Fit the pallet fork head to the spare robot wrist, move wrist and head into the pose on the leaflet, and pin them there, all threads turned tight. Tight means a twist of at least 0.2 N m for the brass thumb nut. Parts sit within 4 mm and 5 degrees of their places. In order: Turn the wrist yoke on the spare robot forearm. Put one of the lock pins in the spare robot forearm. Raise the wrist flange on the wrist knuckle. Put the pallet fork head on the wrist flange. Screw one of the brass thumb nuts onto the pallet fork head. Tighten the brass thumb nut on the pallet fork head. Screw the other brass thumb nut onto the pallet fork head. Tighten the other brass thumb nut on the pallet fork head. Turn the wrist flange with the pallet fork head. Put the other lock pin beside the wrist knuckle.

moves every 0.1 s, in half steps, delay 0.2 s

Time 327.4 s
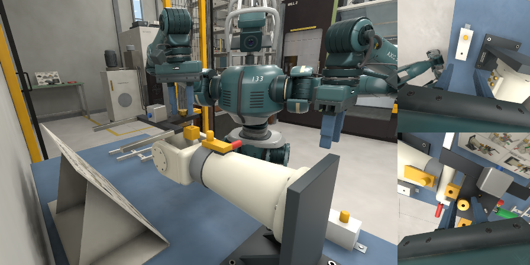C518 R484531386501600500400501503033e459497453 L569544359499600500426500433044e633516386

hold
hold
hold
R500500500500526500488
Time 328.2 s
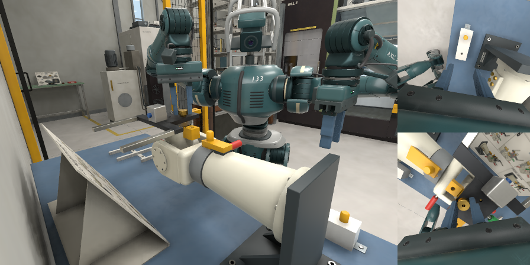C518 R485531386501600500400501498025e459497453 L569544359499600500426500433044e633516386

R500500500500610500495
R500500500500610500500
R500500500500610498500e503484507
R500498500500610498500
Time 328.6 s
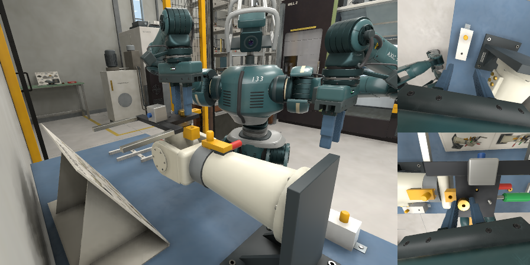C518 R485531386500600500432500574025e460495454 L569544359499600500426500433044e633516386

R500498500500610500500
R500498500500610500500
R500498500500610500500
R500498500500610498500
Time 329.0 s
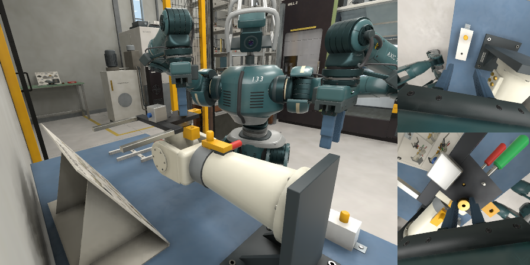C518 R485531386500600500506500600025e460492455 L569544359499600500426500433044e633516386

R500498500500610498500
R500498500500610500500e509482506
R500498500502610500500
R500498500502610500500
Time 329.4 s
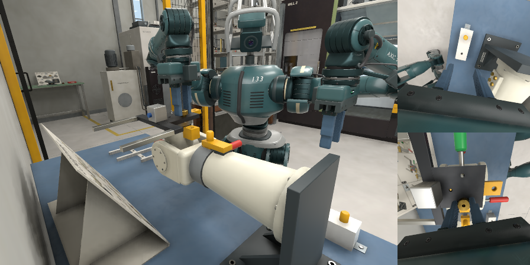C518 R485531386501600500569500573025e461490456 L569544359499600500426500433044e633516386

R500498500500610500500
R500498500500610500500
R500498500500610498500
R500498500500610498500e511480506
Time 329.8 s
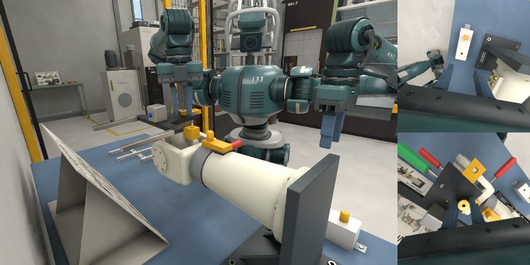C518 R485531386500600500600500501025e463487457 L569544359499600500426500433044e633516386

R500498500500610498500
R500498500502610498500
R500498500502610498500
R500498500500608500500
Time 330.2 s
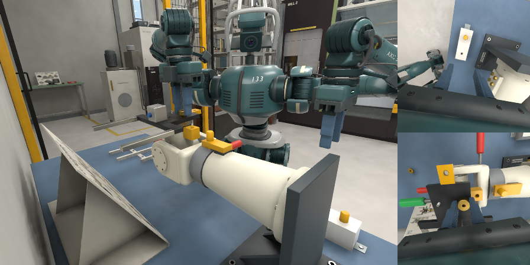C518 R485531386500600500563500422025e465483459 L569544359499600500426500433044e633516386

R500498500500610500500
R500498500500610500500e519480506
R500496500500610500500
R500496500500610498500
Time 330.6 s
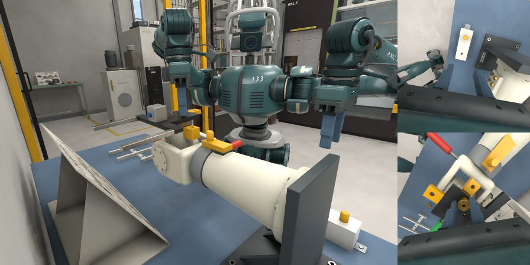C518 R485531386501600500498500400025e467481459 L569544358499600500426500433044e633516386

R500496500500606498500
R500496500500590500500
R500496500500564500510
R500496500500514500508
